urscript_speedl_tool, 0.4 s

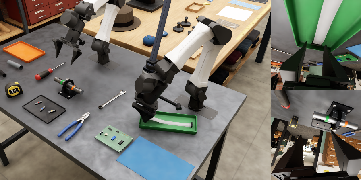R -343 710 1147, -44 72 -53, 90 34 -28, 75. L 47 819 859, -46 88 9, -16 2 -99, 45. Camera 1704, 0 62 79, 100 0 0

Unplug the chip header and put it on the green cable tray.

speedl(in_tool([0.000, 0.000, 0.000, 0.00, 0.00, 0.00]), a=5) # right
rq_move(0) # right
speedl(in_tool([-0.029, -0.039, -0.157, -0.01, -0.02, 0.01]), a=5) # left
rq_move(103) # left
